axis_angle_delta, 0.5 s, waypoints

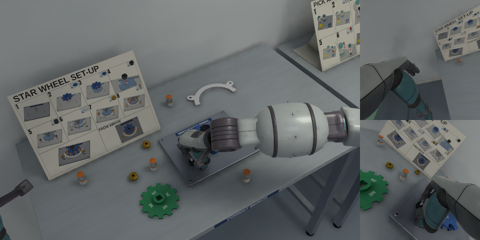R 731 -403 17, 1 -2 -100, 99 -14 1, 8, tips 25 37 133, 27 75 135, 9 56 79. L 778 144 314, 0 1 -100, -100 -1 0, 119, tips 22 14 152, 30 -130 154, 6 -130 154. Camera 267 107 946, 49 -49 -72, -75 -66 -6

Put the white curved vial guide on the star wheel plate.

right position: 2.9 -5.2 6.8; rotation: 0.11 0.04 -0.99 2.2; gripper: 1.5; thumb: 0.0 -0.4 0.0; index: -0.1 0.8 0.0; middle: 0.0 -0.2 1.2
left position: 0.0 0.0 0.0
